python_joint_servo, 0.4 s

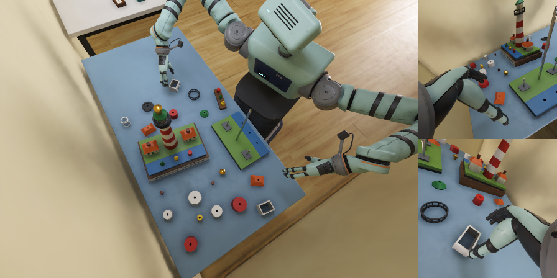R joints 85 127 -80 123 144 -42 -12, 444 -381 75, -9 19 -98, 90 43 0, 72, tips 12 -3 105, 18 82 105, 4 81 105. L joints 76 124 -46 121 154 -55 23, 464 295 201, -13 -42 -90, -96 30 0, 81, tips 13 10 103, 18 -89 104, 3 -90 105. Torso joints 85. Base. Camera 814 159 819, -32 -23 -92, -66 75 5
right.servo_j([1.488, 2.216, -1.392, 2.151, 2.510, -0.739, -0.212])
right.gripper.move(0.072)
right.move_thumb(0.012, -0.003, 0.105)
right.move_index(0.018, 0.082, 0.105)
right.move_middle(0.004, 0.081, 0.105)
left.servo_j([1.320, 2.171, -0.796, 2.120, 2.693, -0.967, 0.393])
left.gripper.move(0.081)
left.move_thumb(0.013, 0.010, 0.103)
left.move_index(0.018, -0.089, 0.104)
left.move_middle(0.003, -0.090, 0.105)
torso.move(0.085)
base.move(0.000, 0.000, 0.000)

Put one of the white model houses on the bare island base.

right.servo_j([1.501, 2.211, -1.472, 2.127, 2.600, -0.734, -0.327])
right.gripper.move(0.074)
right.move_thumb(0.012, -0.004, 0.105)
right.move_index(0.018, 0.083, 0.105)
right.move_middle(0.004, 0.083, 0.105)
